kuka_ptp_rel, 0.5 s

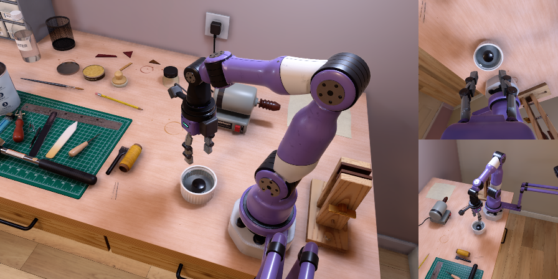R joints 21 -15 132 -2 67 -164, 175 -61 138, -5 4 -100, -58 -82 0, 41. Camera 52 415 691, 15 -68 -72, -96 -28 7

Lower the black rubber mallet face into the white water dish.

END
